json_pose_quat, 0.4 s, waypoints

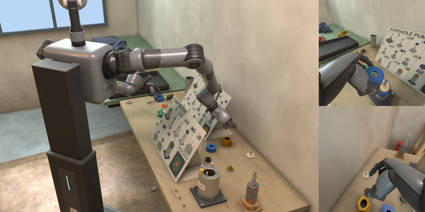R 448 -622 950, 50 -27 -82, -63 -77 -13, 23, tips 17 19 123, 26 74 125, 6 44 75, -13 40 67. L 525 -156 982, 11 -58 -81, -96 -28 7, 34, tips 16 -12 123, 26 -79 125, 6 -45 64, -13 -42 57. Base. Camera -1019 -917 1857, 79 39 -48, 43 -90 -2
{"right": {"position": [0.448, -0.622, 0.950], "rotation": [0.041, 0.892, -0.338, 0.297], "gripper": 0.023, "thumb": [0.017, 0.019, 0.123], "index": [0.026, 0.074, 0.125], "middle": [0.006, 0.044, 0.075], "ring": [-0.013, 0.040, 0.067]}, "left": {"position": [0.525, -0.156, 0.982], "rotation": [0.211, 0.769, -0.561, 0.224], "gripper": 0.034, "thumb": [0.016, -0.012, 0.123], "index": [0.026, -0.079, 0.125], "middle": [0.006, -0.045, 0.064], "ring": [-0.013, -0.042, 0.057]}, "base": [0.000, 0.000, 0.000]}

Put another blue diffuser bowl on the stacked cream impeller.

{"right": {"position": [0.408, -0.734, 0.845], "rotation": [0.032, 0.909, -0.287, 0.300], "index": [0.026, 0.073, 0.125], "middle": [0.006, 0.044, 0.074]}, "left": {"gripper": 0.019, "thumb": [0.018, -0.025, 0.122], "index": [0.026, -0.065, 0.123], "middle": [0.006, -0.045, 0.063], "ring": [-0.013, -0.041, 0.057]}}
